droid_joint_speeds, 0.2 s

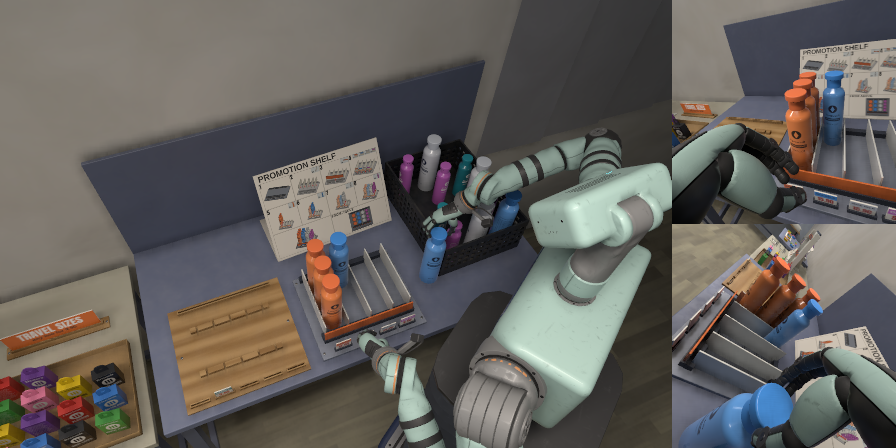R joints 16 81 -45 129 61 -44 35, 333 -269 223, 0 0 -100, 80 60 0, 43, tips 13 11 105, 20 67 105, 6 67 105. L joints -17 22 -25 139 33 -76 74, 290 106 225, 8 -57 -82, -99 -16 1, 13, tips 13 -27 104, 20 -52 106, 6 -52 105. Torso joints 439. Base. Camera 48 576 1348, 38 -49 -79, -80 -60 -1

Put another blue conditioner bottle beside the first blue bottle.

[0.00, 0.00, 0.00, 0.00, 0.00, 0.00, 0.00, 0.70, 0.005, 0.086, -0.017, -0.004, -0.038, -0.005, 0.000, -0.033, -0.009, 0.00, 0.00, 0.00, 0.00, 0.00, 0.00, 0.00, 0.85, 0.000, 0.000, 0.000, 0.000, 0.000, 0.000, 0.000, 0.000, 0.000, 0.000, 0.000, 0.000, 0.00]
